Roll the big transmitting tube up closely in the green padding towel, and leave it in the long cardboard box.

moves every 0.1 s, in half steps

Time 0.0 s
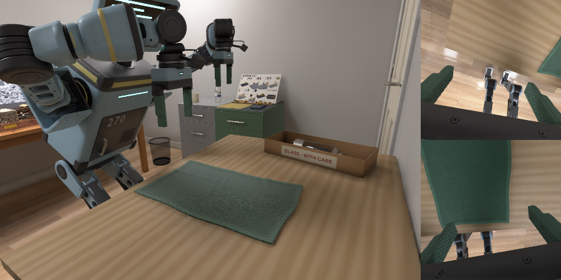C519 R476539401500600500457500410110e404496380 L514525509500600499458500409110e500491581

hold
B502501495
B506505484
B512510468
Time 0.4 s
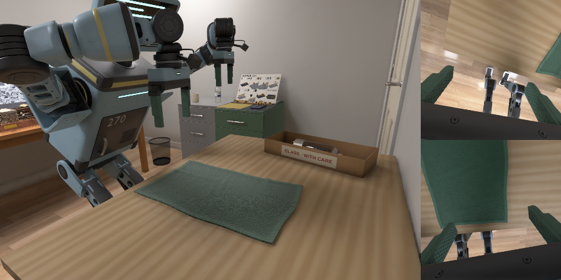C519 R474538399500600500454500411110e402496380 L515525505501600499455500411110e502491579

B519515453
B524518441
B527520433
B528521429
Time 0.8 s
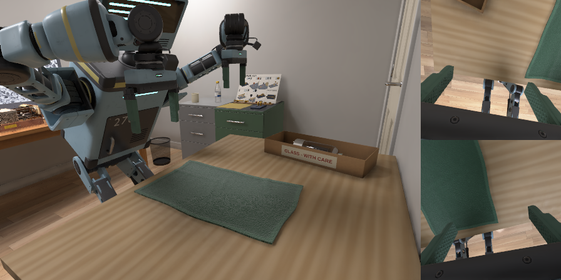C519 R465539386500600500439500421110e391496380 L524525483500600499440500420110e522491560

B528521430
B526520434
B523517442
B518514453
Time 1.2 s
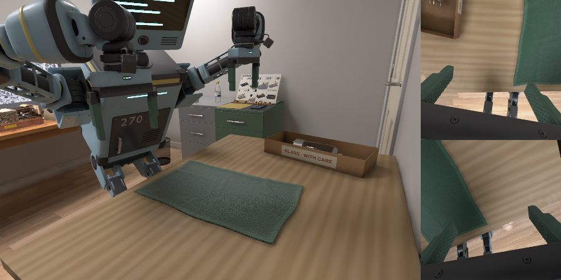C519 R453539375500600500425500434110e378496383 L529525459500600499426500433110e542491534

B512510468
B506505484
hold
hold
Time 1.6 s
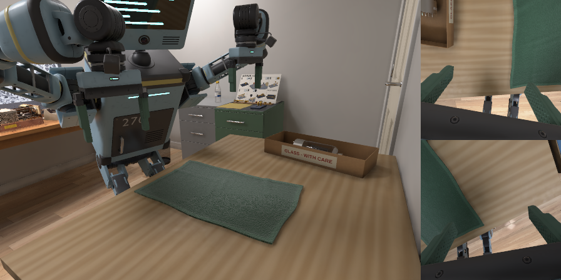C519 R449539372500600500422500437110e374496384 L529525454500600499423500436110e547491525

hold
hold
hold
R499506504500506500460 L514508502500500500478
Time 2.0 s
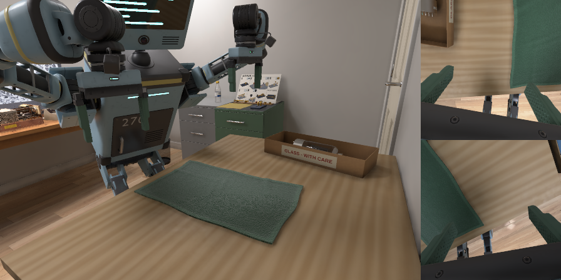C519 R449539373500600500422500437110e374496384 L529525454500600499423500436110e547491525

R493514511500514500460 L531518504
R490526517500524500460 L556534509500498500500
R487532524500532500460 L576546510
R486538528500538500464 L590554512500498500500
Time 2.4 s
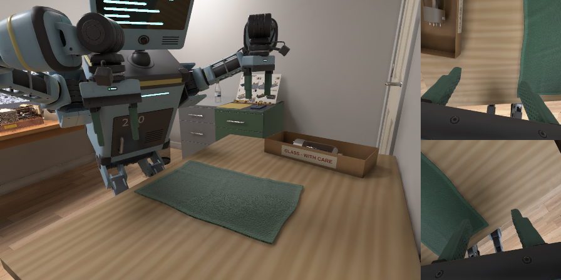C519 R447544377500600500411500454054e371498384 L542533456500600499424500435088e550496529

R484538530500538500500 L593556514500496500500e515532524
R484540530500538500500 L593556514e513530520
R484540528500540500500 L593554514e510526515
R486540528502540500500 L593556514500498498500
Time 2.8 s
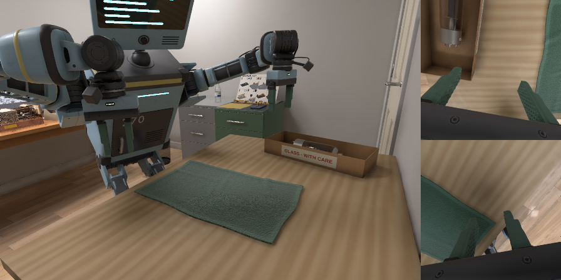C519 R443553383500600500402500481040e367500384 L562545459500600500425499434088e553503533

R486540528502540500500 L592556512500496498500
R484540528500538500500e486506500 L592554512
R484540528500538500500e486500502 L592554512500498500500
R486538528500538500500e488506500 L591554514500496500500
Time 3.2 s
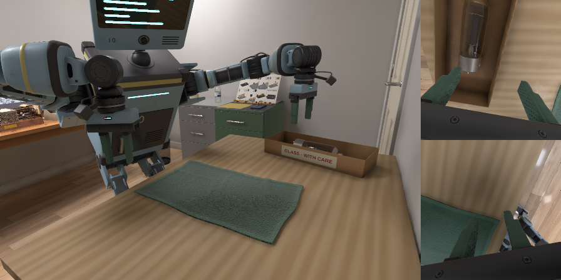C519 R440562389500600500401500510040e364501383 L582557461499600500426499432088e554509532

R486536528500536500500e492508499 L584550511
R489528522500528500500 L564538508
R494518513500518500500 L541524505500500498500
R497508506500510500500 L518510502
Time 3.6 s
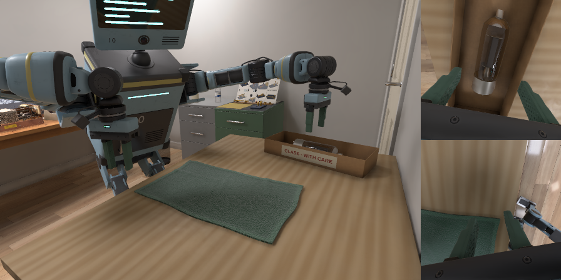C519 R438567393500600500404500528040e363503383 L594564463499600500427499431088e555514528

R498502502 L506502499
hold
hold
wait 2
R500500500500504500500 L502514498
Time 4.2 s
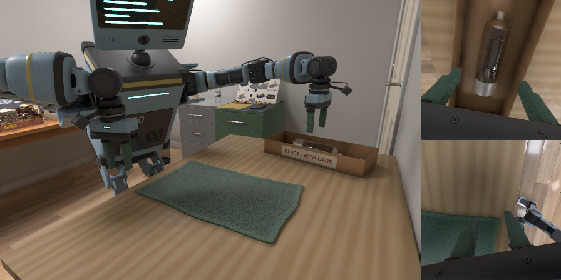C519 R438567394500600500404500529040e363503383 L595564463500600500427500431088e555514528

R500498500500510500500 L505532495
R500498500500520500500 L507562495500498500500
R500498500500528500500 L509582495
R500498500500530500500 L506584497e501534494
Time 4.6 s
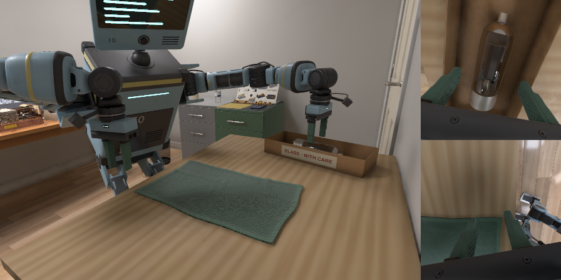C519 R438567394500600500408500539040e362503383 L596574462500600500428500431088e555520526

R500498500500530500500 L502570498e499522496
R500498500500524500500 L500550500
R500498500500516500500 L500534500
L500516500
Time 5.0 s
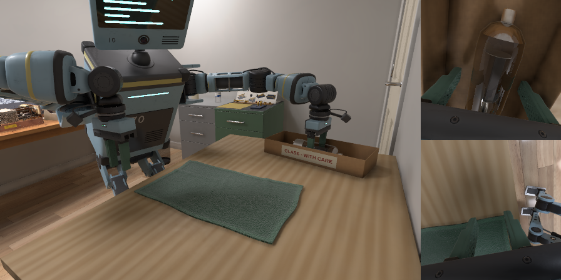C519 R438566393500600500418500557040e363502383 L596588462500600500428500431088e555524525

hold
hold
L500500500500500500460
L500500500
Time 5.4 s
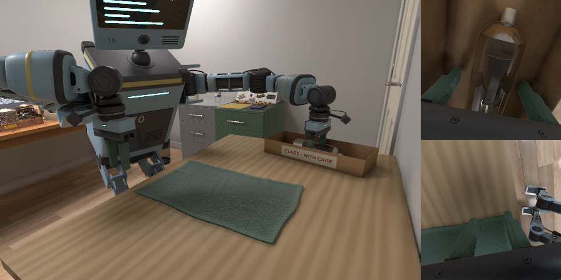C519 R438566393500600500418500557040e363502383 L596588462500600500428500431088e555524526

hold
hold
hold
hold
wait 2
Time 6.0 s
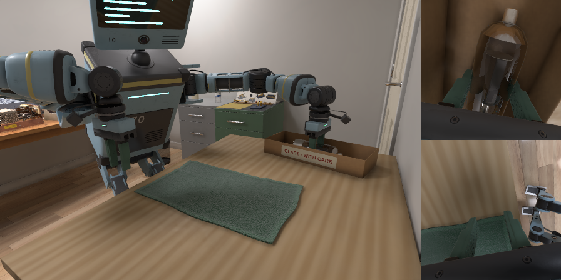C519 R438566393500600500418500557040e363502383 L596589462500600500428500431055e555524526

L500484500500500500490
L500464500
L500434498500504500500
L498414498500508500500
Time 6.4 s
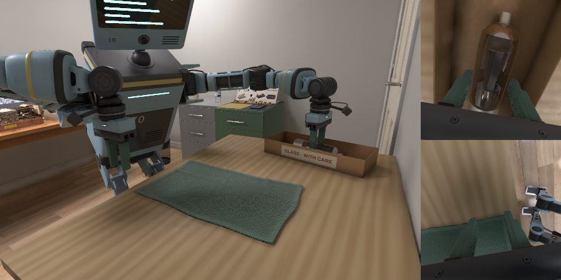C519 R438566394500600500418500557040e363502383 L596579462500600500426500432055e555521526

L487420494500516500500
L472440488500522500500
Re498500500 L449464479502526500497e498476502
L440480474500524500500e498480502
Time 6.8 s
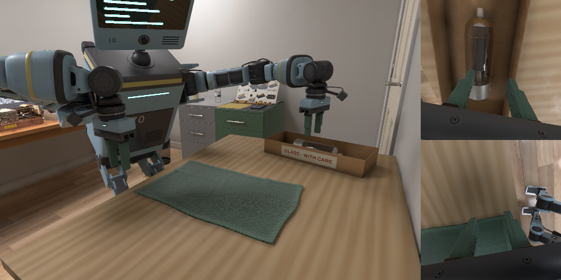C519 R438566394500600500418500557040e363502383 L588567458500600500416500445048e554515527

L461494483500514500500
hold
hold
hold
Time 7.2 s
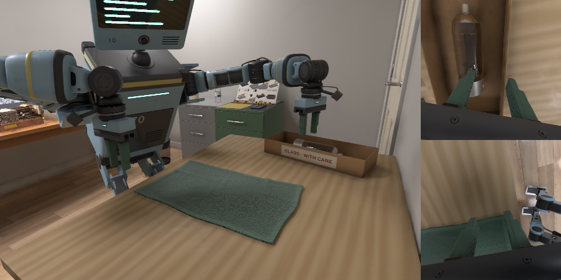C519 R438566394500600500418500557040e363502384 L585567457500600500414500448048e554514527

hold
L506502503500496500540
L517506508500490500500
L530512512500480500500
L538516515500474500500
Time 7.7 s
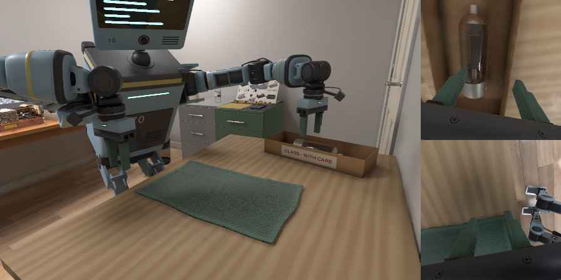C519 R438566394500600500418500557040e363502384 L589568458500600500419500442078e554515527

L536520515500476500500
L528524512500480500500
L519542508500488500500
L513560504
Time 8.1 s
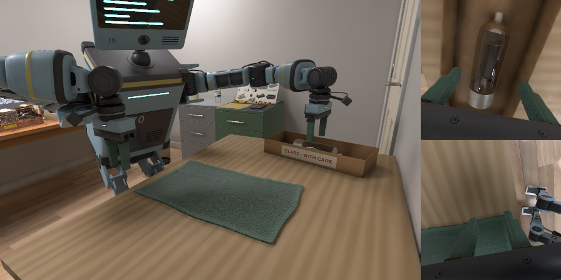C519 R438566394500600500418500557040e363502384 L595574461500600500428500431088e555518526

L506568503
L500560502e502518498
L498546500e500514500
L500530500e500512498
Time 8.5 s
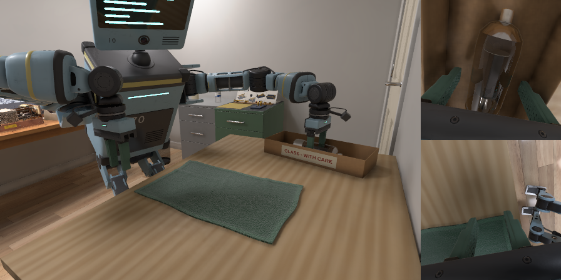C519 R438566394500600500418500557040e363502384 L596586461500600500428500431088e555523526

L500516500
hold
hold
L500500500500500500460
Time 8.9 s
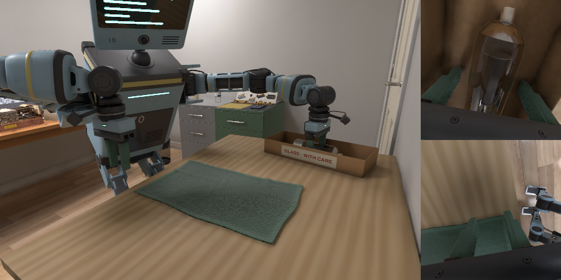C519 R438566393500600500418500557040e363502384 L596589461500600500428500431088e555524525

L500500500500500500460
L500500500500500500465
hold
hold
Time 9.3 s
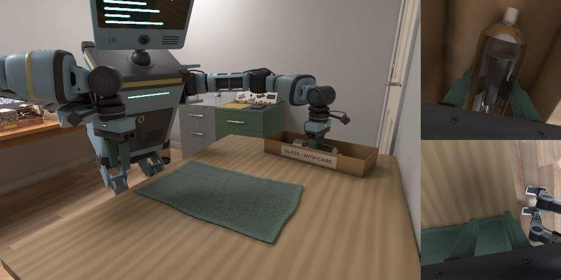C519 R438566394500600500418500557040e363502384 L596589461500600500428500431055e555524525

hold
hold
L500500500500500500490
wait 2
L500484500
R498500500 L500466500
L500442500
